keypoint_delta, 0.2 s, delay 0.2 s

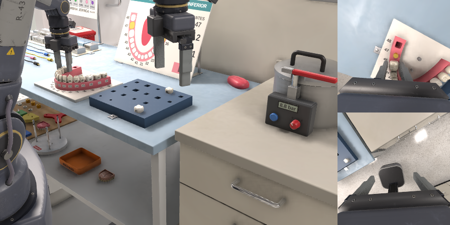R 4 258 762, 0 100 1, 42 1 -91, 110. L -390 457 1384, 0 100 0, 93 0 -36, 33. Base. Camera 511, 0 42 91, 100 1 0

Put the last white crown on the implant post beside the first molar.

R500500500 L515459483506500500494500501
